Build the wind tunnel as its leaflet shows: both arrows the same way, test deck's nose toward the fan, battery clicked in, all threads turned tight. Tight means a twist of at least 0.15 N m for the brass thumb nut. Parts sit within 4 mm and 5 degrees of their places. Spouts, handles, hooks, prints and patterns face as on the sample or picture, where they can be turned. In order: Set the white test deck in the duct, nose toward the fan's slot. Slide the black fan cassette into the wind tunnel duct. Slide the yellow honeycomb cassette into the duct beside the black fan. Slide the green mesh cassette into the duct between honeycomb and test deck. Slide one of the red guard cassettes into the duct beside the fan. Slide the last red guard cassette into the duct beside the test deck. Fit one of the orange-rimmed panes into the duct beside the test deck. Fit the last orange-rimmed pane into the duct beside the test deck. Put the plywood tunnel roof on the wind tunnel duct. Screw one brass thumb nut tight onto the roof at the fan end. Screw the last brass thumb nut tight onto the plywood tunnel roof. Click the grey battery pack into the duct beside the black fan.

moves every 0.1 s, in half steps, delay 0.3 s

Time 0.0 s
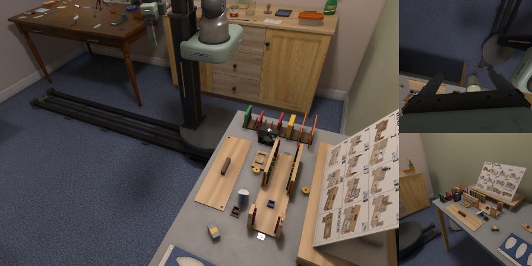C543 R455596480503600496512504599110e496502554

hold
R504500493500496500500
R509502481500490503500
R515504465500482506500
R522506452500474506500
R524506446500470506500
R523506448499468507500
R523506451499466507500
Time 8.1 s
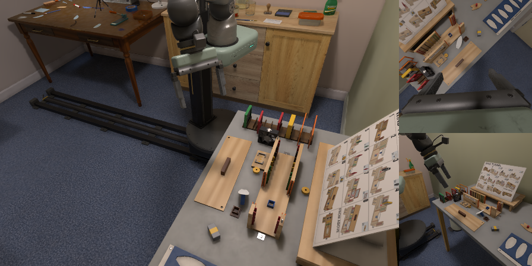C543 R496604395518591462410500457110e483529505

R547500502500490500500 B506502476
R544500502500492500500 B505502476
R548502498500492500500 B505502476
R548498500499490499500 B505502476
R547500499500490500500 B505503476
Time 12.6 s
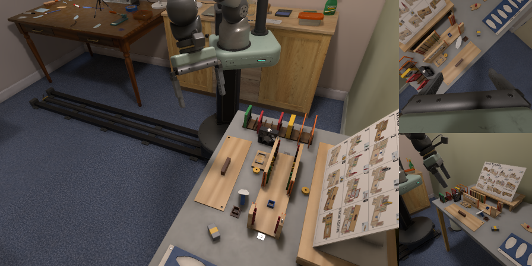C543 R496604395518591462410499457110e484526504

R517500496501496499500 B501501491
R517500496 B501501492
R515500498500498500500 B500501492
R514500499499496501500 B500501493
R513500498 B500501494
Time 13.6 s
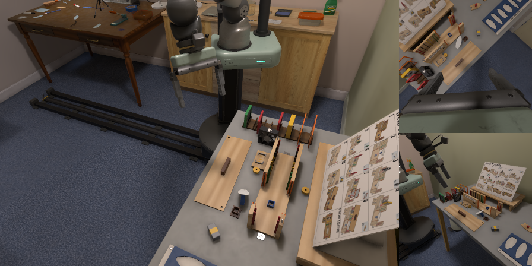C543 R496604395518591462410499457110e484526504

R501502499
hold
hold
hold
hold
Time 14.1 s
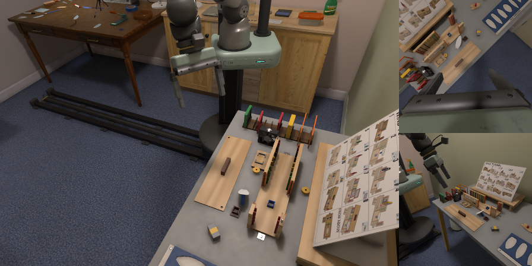C543 R496604395518591462410500457110e484526504

B501502500
B505511500
B510522500
B512526500
B508519500
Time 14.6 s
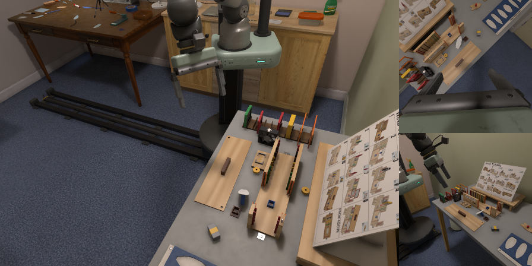C543 R497604394518591462410500457110e484526504

hold
hold
hold
hold
hold
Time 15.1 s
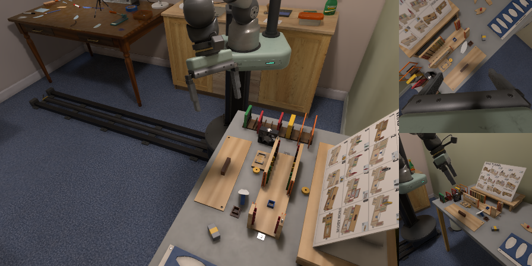C543 R506604390518591462410499457110e494526500

R507514490500504500460
R516532477500510500460
R526552462501518501460
R534564453504526501479
R538574446504532501500
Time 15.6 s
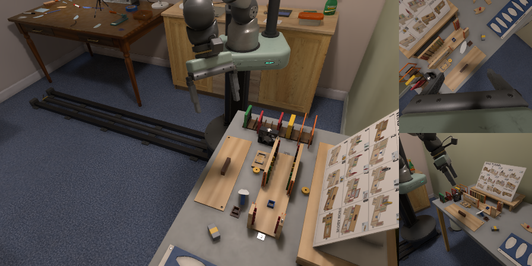C543 R507606389517591461409500459089e494527499

R537576444501534501500
R537574447501536501500
R536576449504536501500
R533582449503536500500
R526584453503534500500
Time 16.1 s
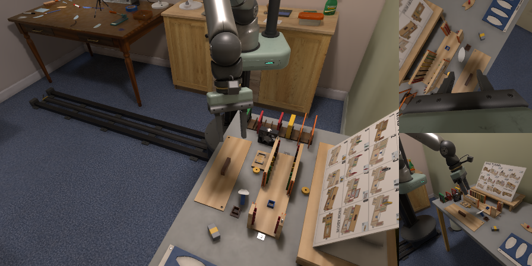C543 R517627373504592461401500489052e508536479

R517574467501526501500
R507562480501518501500
R502542489500510500500
R500526494500504500500
R499510499
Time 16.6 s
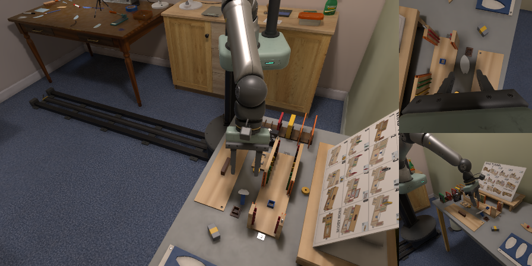C543 R523647363494593464401499515052e520550465

hold
hold
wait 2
R498518493500502500500
R498536485e496536486
R498542482501502499500
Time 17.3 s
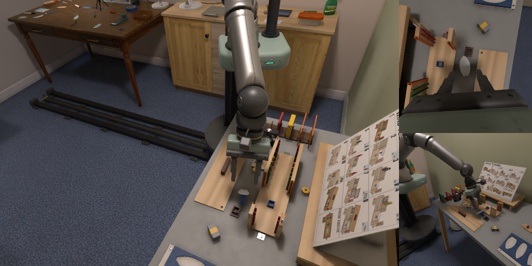C543 R523652362493593465402499519052e523554462

R498536485
R499530489499502499500
R498524490
hold
R501504499
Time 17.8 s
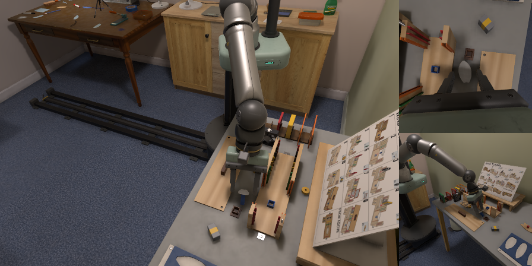C543 R523661358493594465402500520052e522563459

R500500500500500500475
R500500500
hold
hold
R500500500500500500497
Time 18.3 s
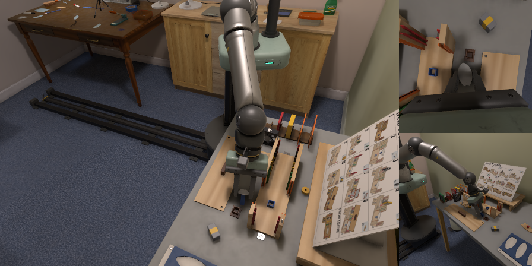C543 R523663357493593465402500521030e522566458

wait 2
R500480500
R500458500
R500436500
R500426500501498501500
R500428500500492503500
R500442500500486506500
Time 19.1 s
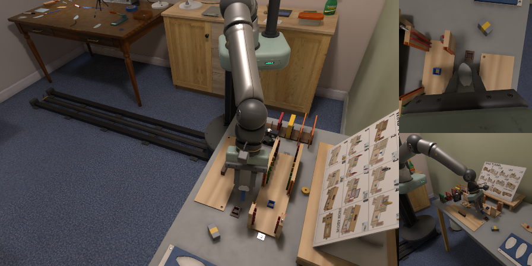C543 R523657357493593465402500521030e522563459

R501464499502478510500
R506482497503470511500
R506490497505468512500
R506492497504468514500
R510492495504466514500
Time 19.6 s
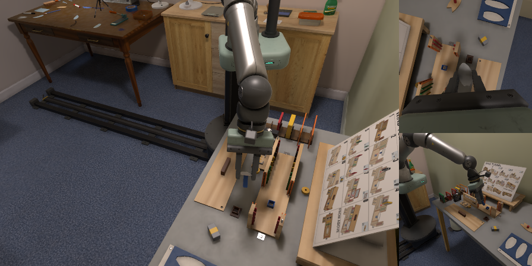C543 R523641357492593465400495507030e522555462

R510494495504466514500
R512494495502466513500
R514494494502466513500
R511496494504468514500
R514498494504468514500
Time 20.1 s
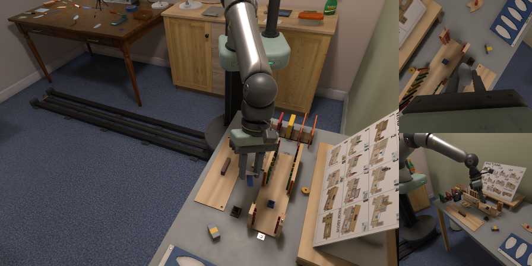C543 R526639356492593466406481471030e522556462

R517498493504466514500
R515498492504468514500
R515500492504468514500
R518500492503466511500
R517500493503466511500
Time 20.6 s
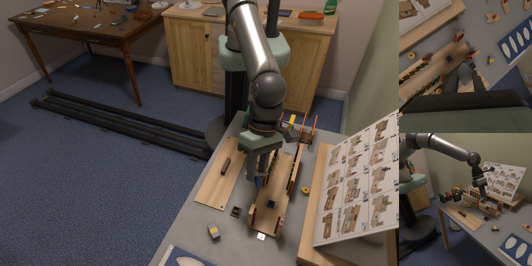C543 R529638354490593466422472445030e524558461

R512500495504468514500e498514493
R511500494504468514500e500514494
R510502492505466512500
R512502495505466512500
R511504497504468514500
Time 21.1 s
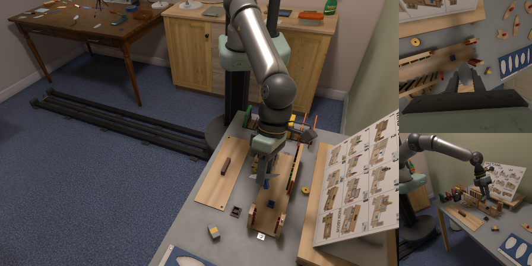C543 R534638352489593466447466422030e525561459

R510504495504468514500
R510504495503466511500
R508504497505466512500
R508504497504468514500
R510508495504468514500
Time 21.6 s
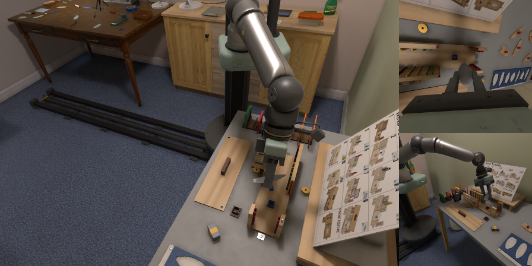C543 R537639351489593466480465409030e527565457

R507506495505466512500
R507506495505466512500
R507508498505468512500
R507510498505468512500
R504510498505466512500
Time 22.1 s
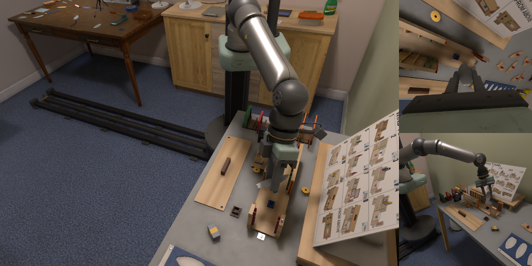C543 R539640350488593467515469406030e529567456

R503510497505466512500
R503510497505468512500
R506514497505468512500
R504514498505466512500
R503514500505466512500
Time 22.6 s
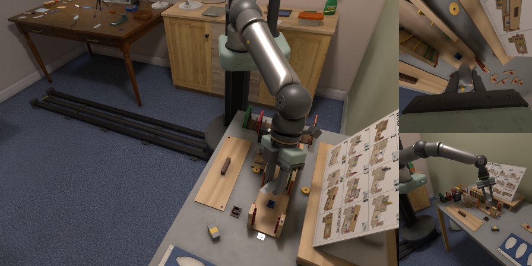C543 R540643349487594467548477415030e530570455

R503516500505468512500
R501518499505468512500
R500520500505466512500
R500520500503468511500
R500520500503472511500
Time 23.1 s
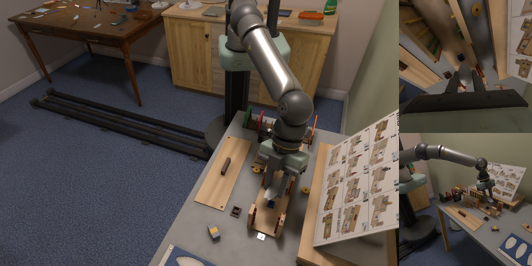C543 R541647349486594468574488434030e531574455

R500516500503478508500
R500512500503486506500
R500506500502492504500
R500504500
R500500500
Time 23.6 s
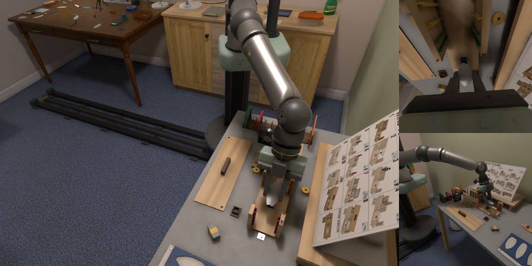C543 R541652349485593467590499456030e530576454

hold
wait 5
R501510501500498500500
R500520503
R499522501
R499518501
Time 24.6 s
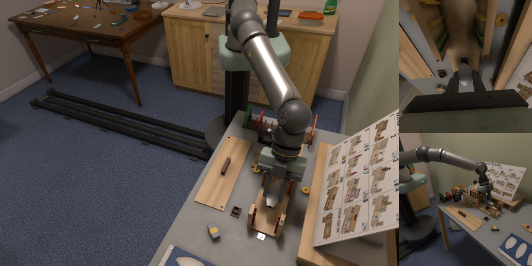C543 R541653349485593467591500458030e531577454

R500516500
R501516501
R501510501
hold
hold
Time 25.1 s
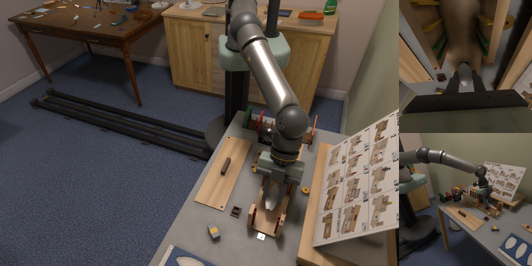C543 R541658349485593467591500459030e530579453

R501504501501500499517
hold
hold
hold
R497490500
R499472499
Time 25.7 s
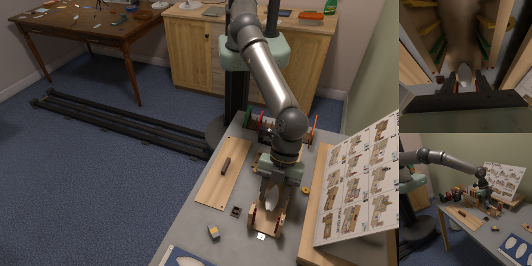C543 R541659349486593467591500459047e530580453

R501454501500506497500e490480505
R502440504501516490500e489474506
R501440511501524484500
R502452521500528482500
R503466530500530482489
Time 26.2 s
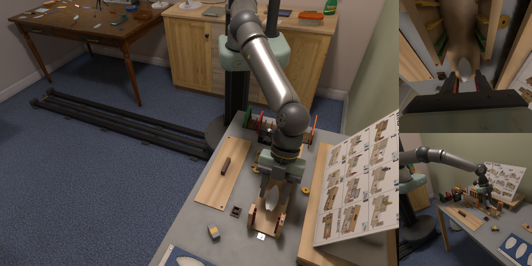C543 R541654349486593467590499457047e529577454

R502476537502530480500
R504486544502528480500
R504494549503528481500
R505500551503530481500
R504502552503530481500
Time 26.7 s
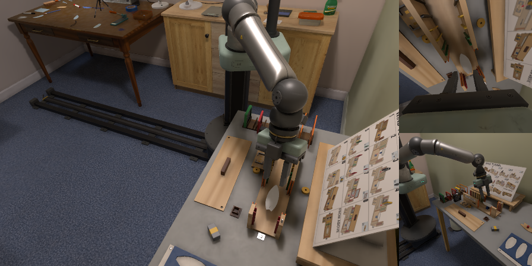C543 R542642356494595471574485435036e523565458

R503500551505528483500
R504498549506528481500
R504500549506530481500
R504500549508530483500
R504500549508528483500e476476524
